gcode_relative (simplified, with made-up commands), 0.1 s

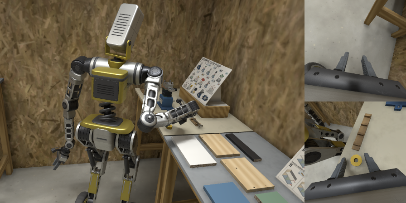R 66 -347 833, 36 53 -77, 83 -56 0, 54. L 19 411 367, -23 46 -86, 83 56 8, 40. Base. Camera -1180 -389 1448, 92 12 -36, 17 -98 11

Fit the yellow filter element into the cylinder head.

T1 G91 G1 X-0.2 Y0.0 Z-1.5
